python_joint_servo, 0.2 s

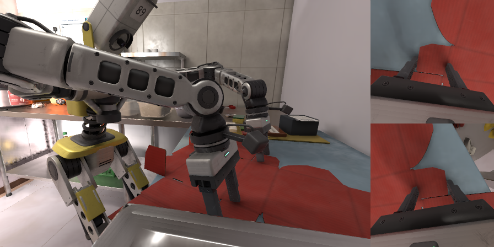R joints 101 27 -112 77 -85 63 50, 583 -137 17, 26 7 -96, 0 -100 -7, 70. L joints 99 31 -109 75 -86 65 43, 588 169 17, 25 -7 -96, -3 -100 7, 70. Torso joints 284. Base. Camera 677 -424 249, -53 81 -24, 83 55 1
right.servo_j([1.764, 0.466, -1.958, 1.338, -1.490, 1.097, 0.878])
right.gripper.move(0.070)
left.servo_j([1.729, 0.541, -1.905, 1.317, -1.500, 1.126, 0.748])
left.gripper.move(0.070)
torso.move(0.284)
base.move(0.000, 0.000, 0.000)

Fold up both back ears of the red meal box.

right.servo_j([1.762, 0.463, -1.955, 1.335, -1.484, 1.094, 0.874])
right.gripper.move(0.069)
left.servo_j([1.728, 0.538, -1.902, 1.316, -1.494, 1.125, 0.747])
left.gripper.move(0.069)
